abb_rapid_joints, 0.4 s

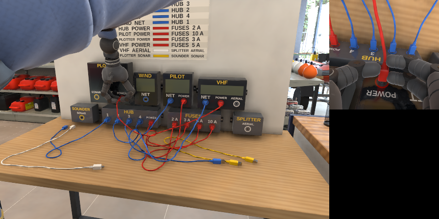R joints 110 24 -111 97 -69 2 66, 864 -56 145, 27 2 -96, -12 99 -1, 7, tips 0 -17 158, 15 11 159, -15 15 160. Torso joints 651. Base. Camera -102 -538 413, 93 26 -28, 27 -96 0
MoveAbsJ [110.5,23.8,-111.5,97.4,-69.0,2.0,66.5], vmax, fine, tool0;
g_MoveTo 7.0;
Set_thumb [0.0,-16.6,157.7];
Set_index [15.2,11.1,158.9];
Set_middle [-15.2,14.7,159.8];
Set_torso [650.7];
Set_base [0.0,0.0,0.0];

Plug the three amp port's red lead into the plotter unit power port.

MoveAbsJ [110.5,22.9,-112.3,95.2,-68.2,2.8,65.3], vmax, fine, tool0;
g_MoveTo 0.0;
Set_thumb [0.0,4.7,143.1];
Set_index [15.2,-4.9,149.1];
Set_middle [-15.2,-5.1,149.1];
Set_base [0.0,-0.1,0.0];
